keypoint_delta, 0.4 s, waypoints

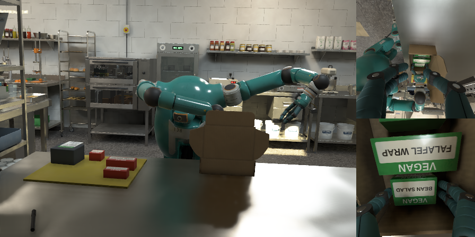R 183 488 1578, -1 100 0, -9 0 -100, 92, tips 0 -55 145, 12 54 147, -12 54 147. L 512 283 1595, -62 78 5, -7 1 -100, 30, tips 0 24 146, 12 -23 147, -12 -23 147. Base. Camera 530, 1 18 98, 100 -3 0

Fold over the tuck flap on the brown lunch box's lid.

R488420510501499504500499495i500500500m500500500 L500500500500499505500499496t500501499i500500500m500500500 B500500500
